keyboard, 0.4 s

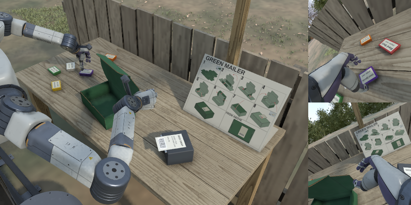R -53 759 969, -23 53 82, 96 0 27, 32, tips 15 23 125, 23 70 125, 6 70 125, -10 40 66, -21 38 59. L -408 888 1420, 0 100 0, -20 0 -98, 75, tips 15 -2 124, 24 -91 125, 6 -92 125, -10 -40 66, -22 -39 59. Base. Camera 956, 0 64 77, 100 1 0

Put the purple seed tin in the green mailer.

L> a1 f46 s6 x1
